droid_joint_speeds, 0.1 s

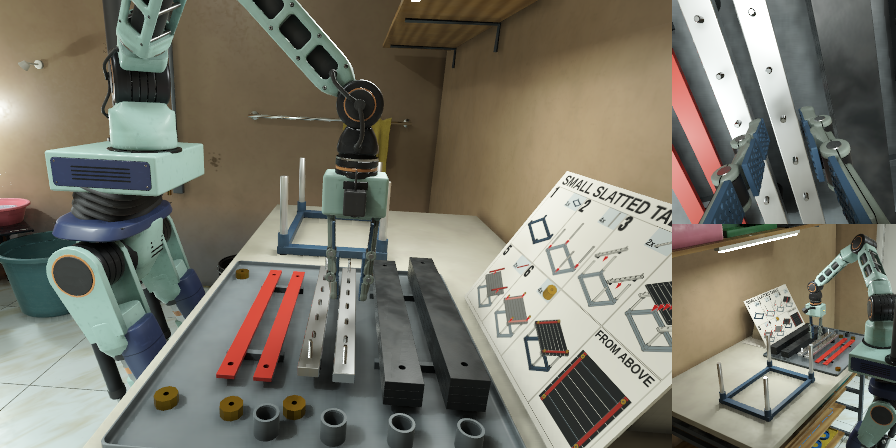R joints 56 53 35 94 -40 46 -92, 485 -277 82, 0 0 -100, 100 -1 0, 33. Torso joints 418. Base. Camera 474 -890 362, -2 96 -28, 100 4 5

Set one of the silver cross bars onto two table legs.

[-0.06, 0.10, -0.10, 0.00, -0.06, -0.13, 0.04, 0.76, -0.004, 0.000, 0.000, 0.00]
